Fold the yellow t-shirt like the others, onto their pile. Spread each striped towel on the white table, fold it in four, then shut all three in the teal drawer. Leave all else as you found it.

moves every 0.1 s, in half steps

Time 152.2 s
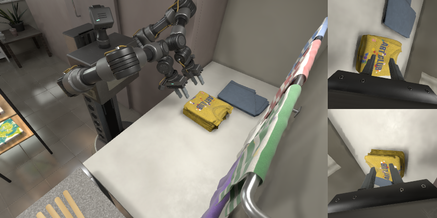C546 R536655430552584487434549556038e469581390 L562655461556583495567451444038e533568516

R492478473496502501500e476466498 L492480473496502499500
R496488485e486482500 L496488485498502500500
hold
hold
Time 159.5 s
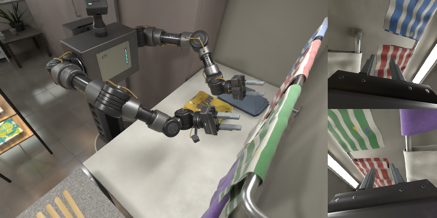C546 R574609349581457459538591481041e461604365 L615611397570458442468409527041e557606493

R547476499500504500500e521536519 L531488482e502532498
R540480502e519530521 L524492485e501528494
R528484500e515522518 L518494489e499516494
R514492500e509512509 L509496493e498512498
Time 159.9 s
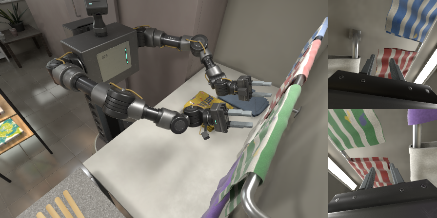C546 R582606349580458457538591480041e465610368 L620609394570458442468409527041e557611492

Le500506500
hold
R500500502
hold
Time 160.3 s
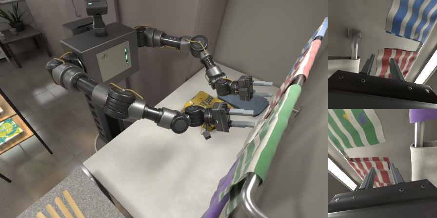C546 R582605348580457458538591480041e465611369 L620609394570458442468409527041e557612492

hold
R505498497 L503496496
R509496493 L509494491
R518492491 L516492486e498516488
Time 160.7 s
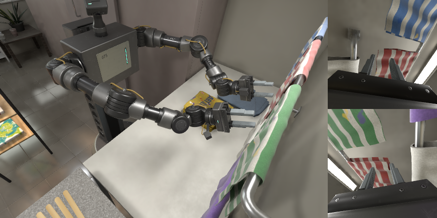C546 R583605348580458458538591480041e466611370 L621609393570458442468409527041e557612491

R522490487 L521490481e492520483
R526488488 L521490479
R524488487 L521488481
R520490489 L518490485
